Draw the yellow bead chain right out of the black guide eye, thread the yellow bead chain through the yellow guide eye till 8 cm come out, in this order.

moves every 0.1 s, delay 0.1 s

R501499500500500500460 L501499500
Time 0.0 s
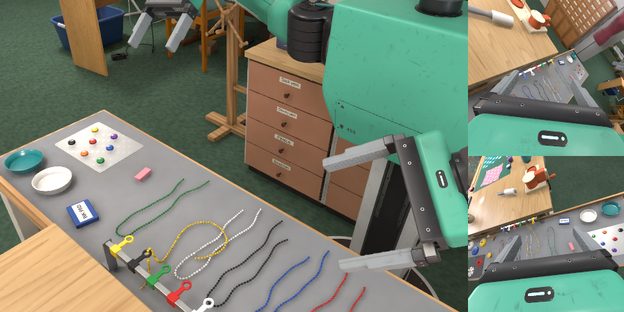C536 R462578445460562433426520564110e502574568 L531581334415549518496460592110e639618299

R499502495500499501460
R495507486500498501460
R490513475501497502460
R487520464501496503467
R487524459501495503500
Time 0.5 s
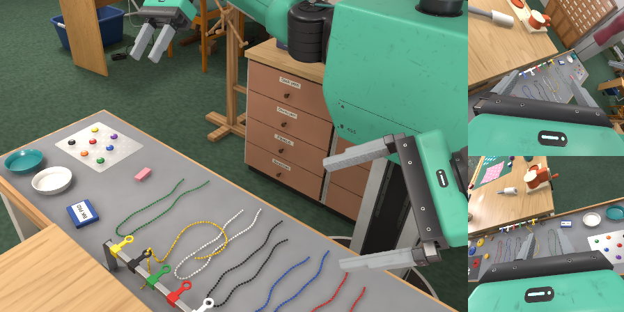C536 R457584434461562432422517560034e490574561 L531581334415550518496460592110e639618299

R489526459501495503500
R492529460500495503500
R496530460500495503500 L502499501
R499531462501496504500
R501533462501496504500
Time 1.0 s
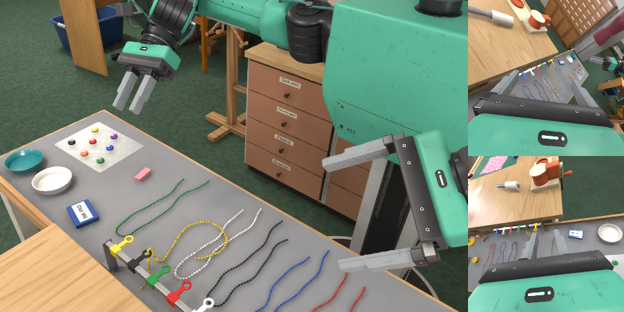C536 R453601412464561429416512553034e470581543 L531581334415550518496460592110e639618299

R505535464501495503500
R508536465501495503500
R512537468500495503500e482520468
R515538470500495503500e485520468
R517537472501495504500
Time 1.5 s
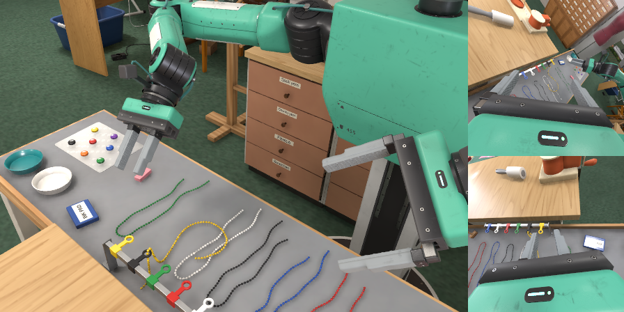C536 R457622393468560427411506545034e459592525 L531581334415550518496460592110e639618299

R519538473501495503500
R520536476501496503500
R519532481501496503500
R517525486
R513517491500498501500
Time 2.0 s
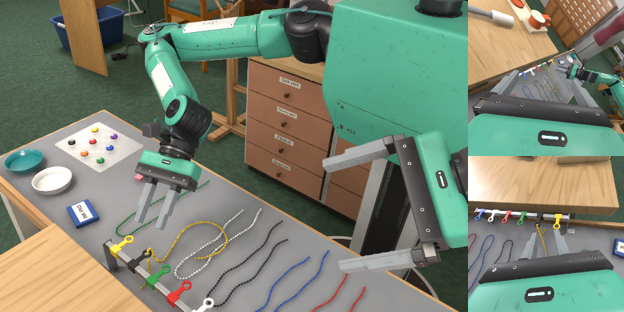C536 R467640381470560426407501538034e456606511 L531581334415550518496460592110e639618299

R508510495500498501500
hold
hold
R501499501
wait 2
R502498501
hold
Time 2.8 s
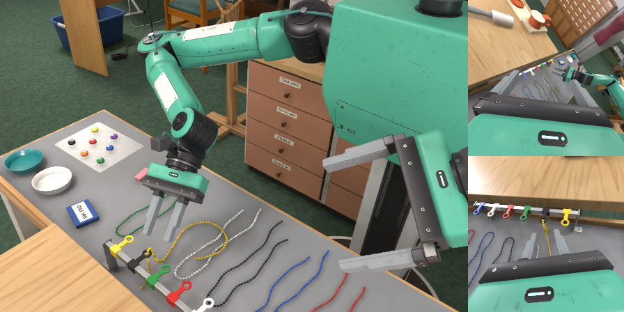C536 R469643380471560425407500536034e456608509 L531581334415550518496460592110e639618299

hold
R500501500500500500492
R501507499
R502515497e500505495
R501518495
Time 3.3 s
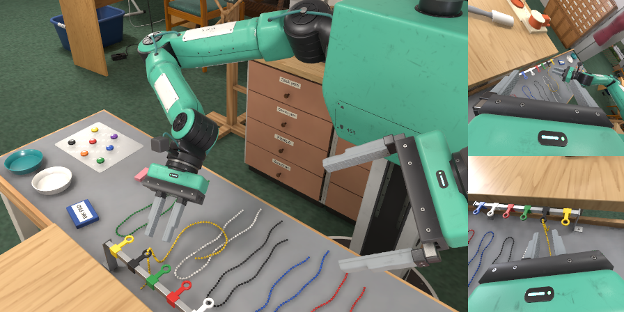C536 R469647379471560426407500536026e456609508 L532581334415550518496460592110e639618299

R500517493
R499515492
R498511491
R498506493
R500502495
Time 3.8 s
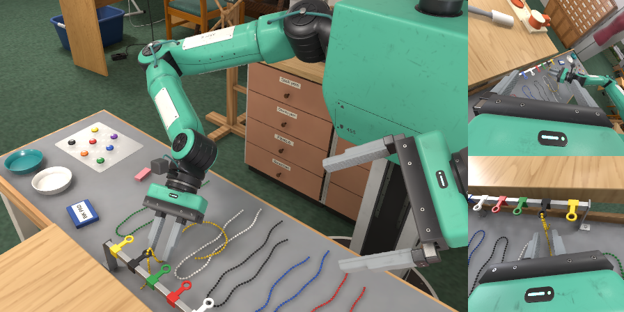C536 R468654374471560425407500536026e456613504 L531581334415550518496460592110e639618299

R500500498
hold
R500499501500500500474
hold
hold
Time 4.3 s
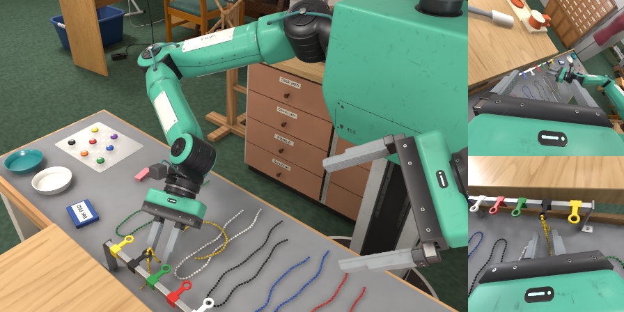C536 R468654374471560425407500536012e456614504 L532581334415550518496460592110e639618299

hold
hold
hold
R503495505
R505489509
R505480512
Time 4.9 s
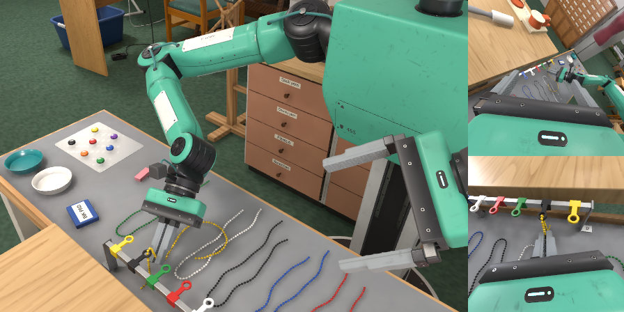C536 R468653375471560425407500536003e456613505 L531581334415550518496460592110e639618299

R506471513
R504464509499502498500e496482505
R502459502498503496500e494481498
R499457494498505493500
R498456488497507491500
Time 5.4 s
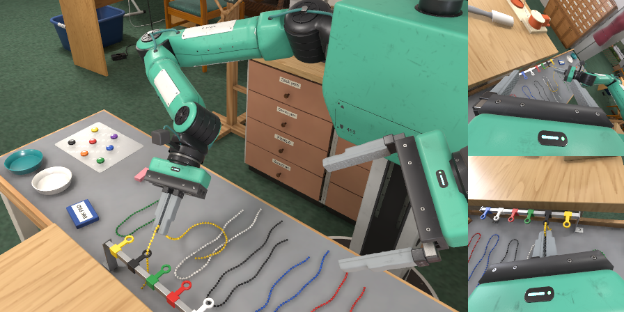C536 R470635379471560425408505539003e454604506 L532581334415550518496460592110e639618299

R497454485496509490500
R497455486495509490500
R498461494496508491500
R499469502497507492500e496489497
R498478508497505493500
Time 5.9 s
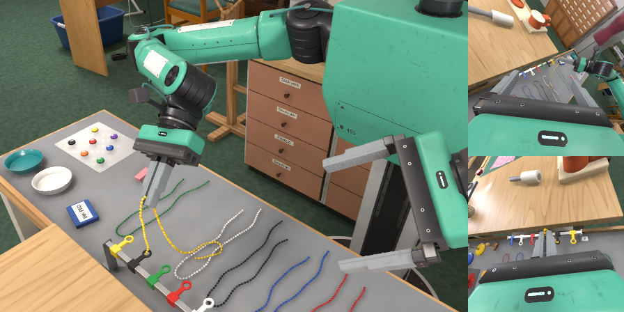C536 R468612373471560426419526553003e451599499 L531581334415550518496460592110e639618299

R497487511497504494500
R496495514498504495500
R496501516499503497500
R496503515
R496503513
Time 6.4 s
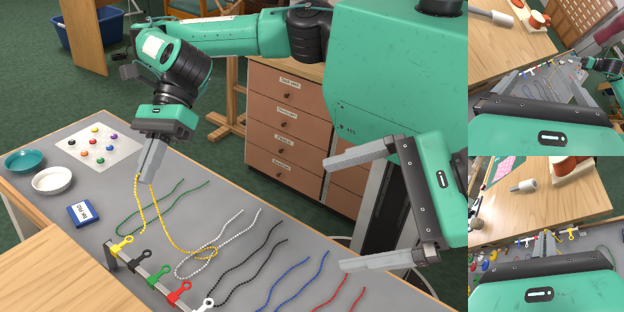C536 R466609380471560426424533556003e453597507 L532581334415550518496460592110e639618299

R497501509500500500500
R499500506
hold
R501500501
hold
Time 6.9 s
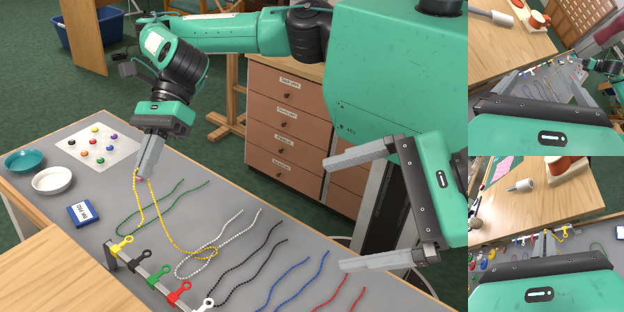C536 R464610383471560425424533556003e454596511 L531581334415550518496460592110e639618299

hold
hold
hold
hold
hold
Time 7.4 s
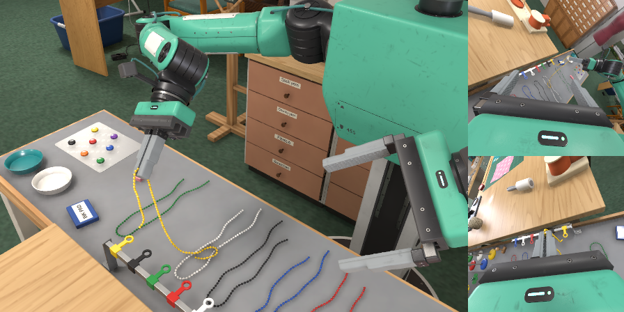C536 R464610383471560426424533556003e454596511 L531581334415550518496460592110e639618299

hold
hold
hold
hold
hold
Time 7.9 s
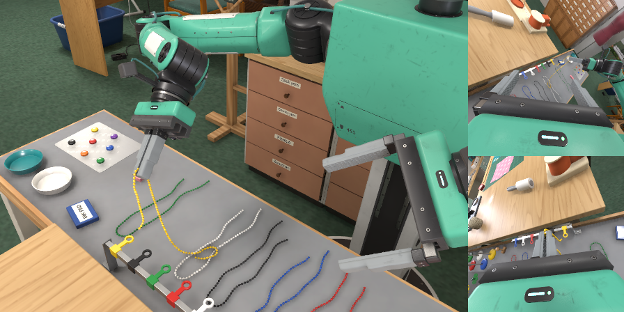C536 R464610383471560426424533556003e454596511 L531581334415550518496460592110e639618299

hold
hold
hold
hold
hold
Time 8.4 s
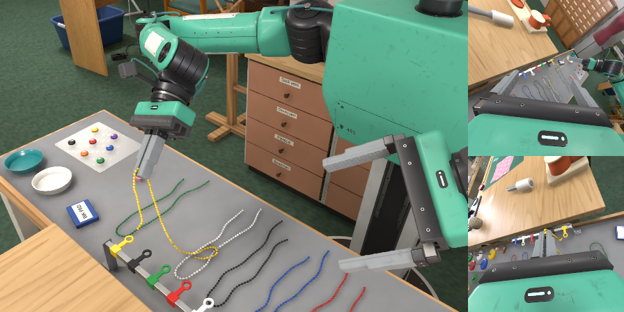C536 R464610383471560426424533556003e454596511 L531581334415550518496460592110e639618299

hold
hold
hold
hold
hold
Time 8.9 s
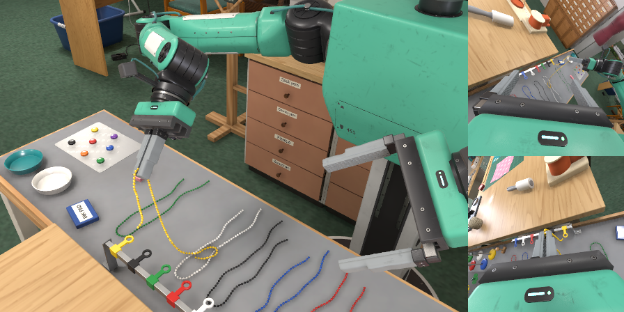C536 R464610383471560426424533556003e454596511 L531581334415550518496460592110e639618299

hold
hold
hold
hold
hold
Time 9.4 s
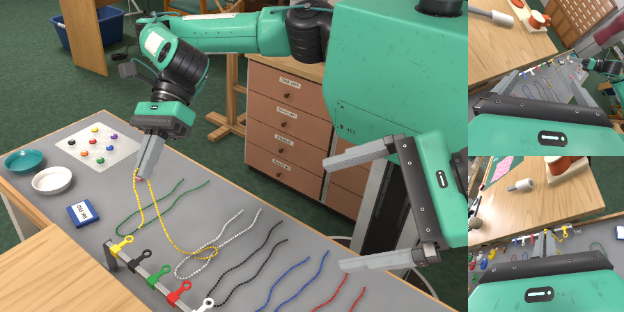C536 R464610383471560426424533556003e454596511 L531581334415550518496460592110e639618299

hold
hold
hold
hold
hold
hold
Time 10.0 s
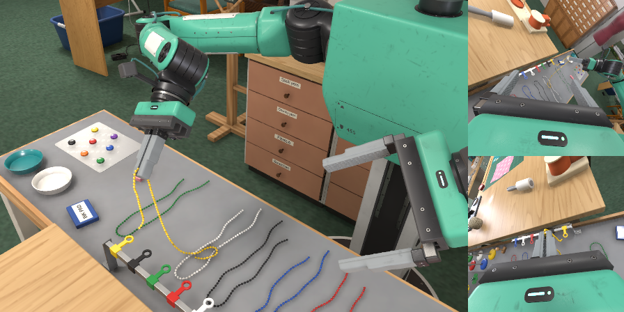C536 R464610383471560426424533556003e454596511 L531581334415550518496460592110e639618299

R498502499
R494504498
R493505497
R493505497
R494505497
R494505498
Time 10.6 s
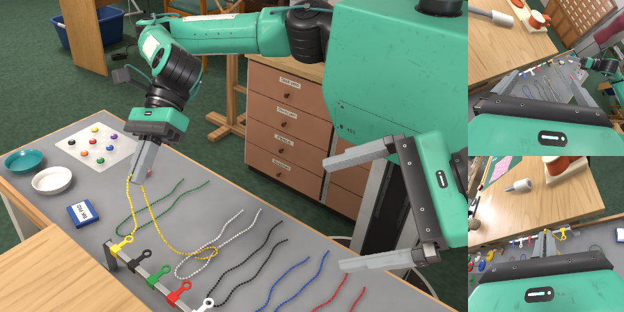C536 R461613382471560426424533556003e454597511 L531581334415550518496460592110e639618299

R496504499
R499504500
R500502499
R499500499
R498500498
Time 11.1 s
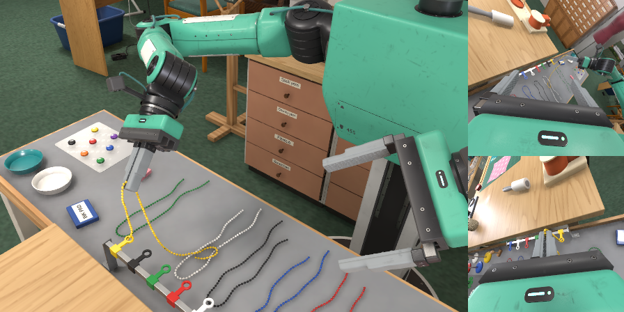C536 R459615381471560426424533556003e454598511 L531581334415550518496460592110e639618299

R497500498
R497500498
R498500498
R500502499
R501503500
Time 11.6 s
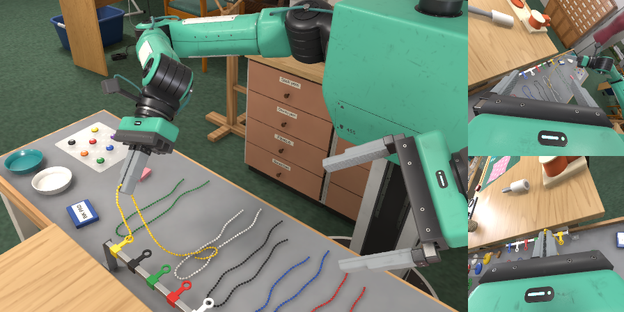C536 R457616379471560426424533556003e454599510 L531581334415550518496460592110e639618299

R501504501
R502506501
R502507501
R502509501
R502510501e500500502
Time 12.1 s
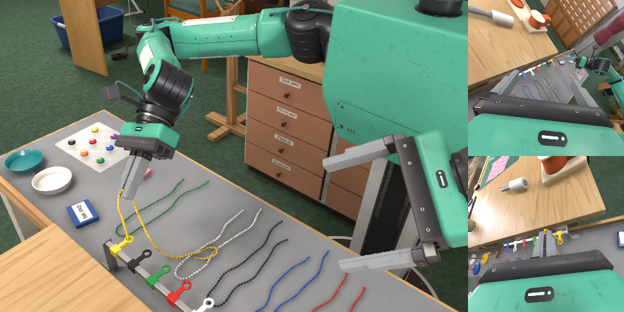C536 R457620380471560425424533556003e455600511 L531581334415550518496460592110e639618299

R501510501
R501506501
hold
hold
hold
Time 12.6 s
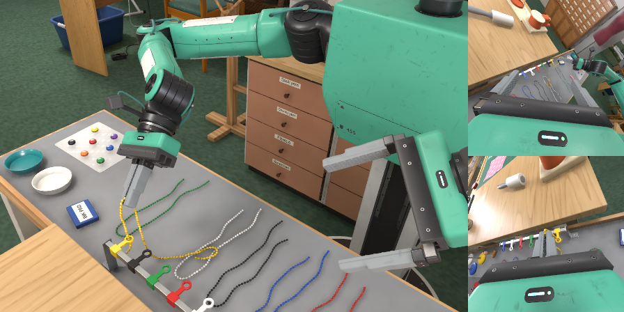C536 R458623380471560425424533556003e455600511 L531581334415550518496460592110e639618299

hold
hold
hold
hold
R501506500500499501500
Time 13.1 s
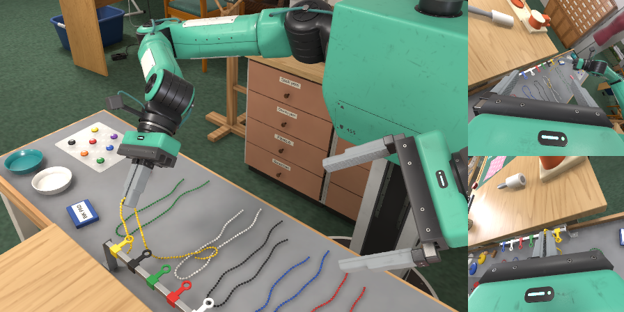C536 R458623380471560426424533556003e455600511 L531581334415550518496460592110e639618299

R500513500501498502500
R500516501501498503500
R500515501501498504500
R501515501501497504500
R501515500501497503500
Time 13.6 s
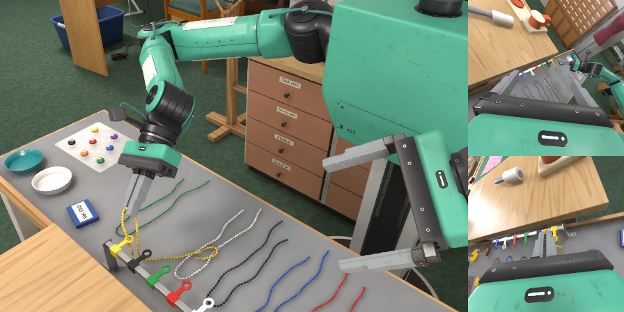C536 R457631380471560426421528554003e456603512 L531581334415550518496460592110e639618299

R500515500501498503500
R501516501502497504500
R503515505503495506500
R504516508503493509500
R505517510504492511500
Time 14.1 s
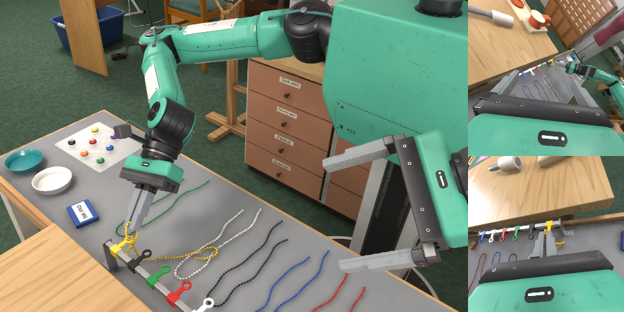C536 R458641381471560426414517548003e457605514 L531581334415550518496460592110e639618299

R505516510504491511500
R503515507504492509500
R501512503503493508500
R501507501502496505500
hold
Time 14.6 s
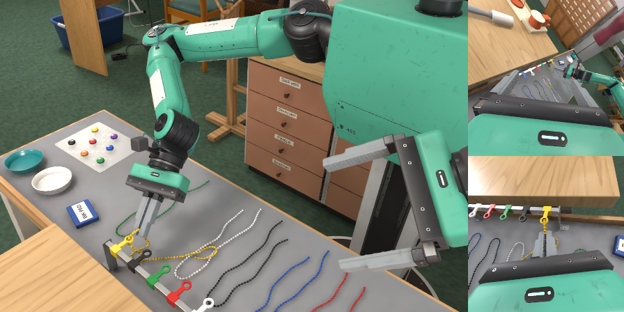C536 R459648384471560425407500536003e458606516 L531581334415550518496460592110e639618299

hold
hold
hold
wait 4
R501499501500500500531
hold
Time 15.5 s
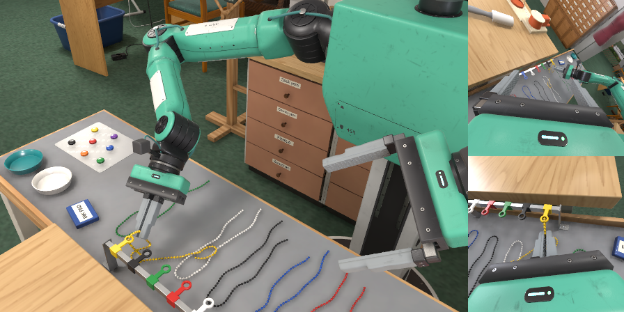C536 R459648384471560425407500536011e458606516 L531581334415550518496460592110e639618299

hold
hold
hold
R502497505
R505494511e501491508
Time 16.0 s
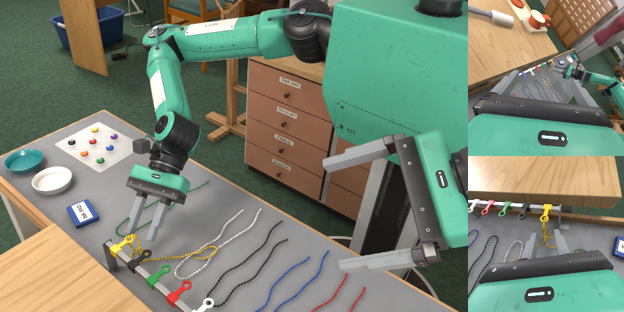C536 R459648385471560426407500536034e458605517 L531581334415550518496460592110e639618299

R506486515
R507478516
R506471514
R505465510
R503467506
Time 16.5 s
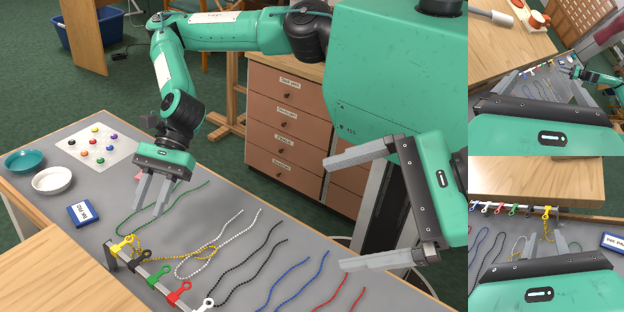C536 R462634393471560425407500536034e460597524 L531581334415550518496460592110e639618299

R502475504
R502487502
hold
hold
hold
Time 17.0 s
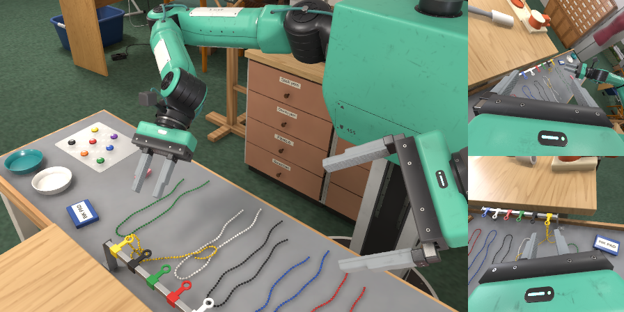C536 R463629393471560426407500536034e460595525 L531581334415550518496460592110e639618299

hold
hold
hold
hold
hold
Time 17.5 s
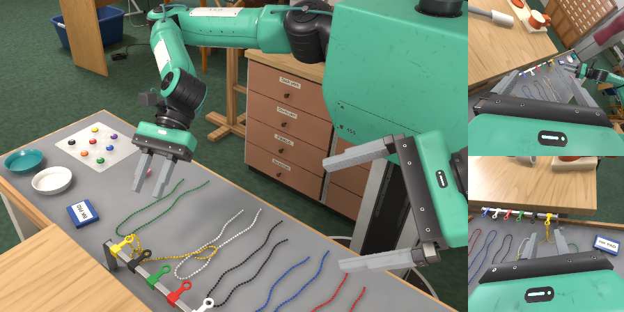C536 R463629393471560426407500536034e460595525 L531581334415550518496460592110e639618299

hold
hold
hold
hold
hold
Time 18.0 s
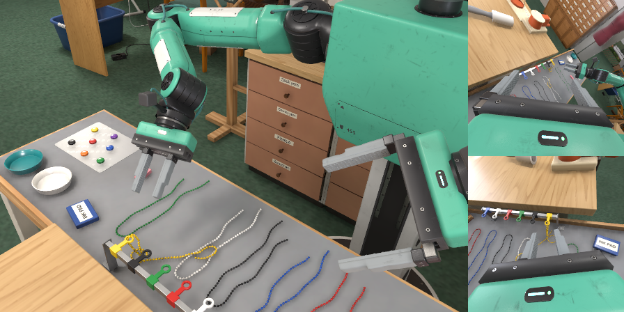C536 R463629393471560426407500536034e460595525 L531581334415550518496460592110e639618299

done
